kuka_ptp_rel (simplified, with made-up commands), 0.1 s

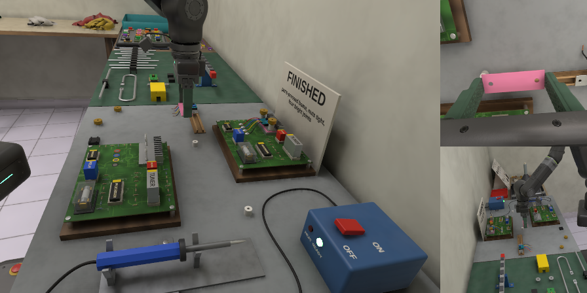R joints -45 43 85 0 51 25, 467 316 87, 0 0 -100, -34 94 0, 79. Torso joints 428. Base. Camera 613 -329 361, -7 86 -51, 99 12 7

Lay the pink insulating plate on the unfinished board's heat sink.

PTP_REL {A1 1.62, A2 -2.34, A3 3.62, A4 -0.01, A5 -1.28, A6 -1.61}
GRIP(68.9)
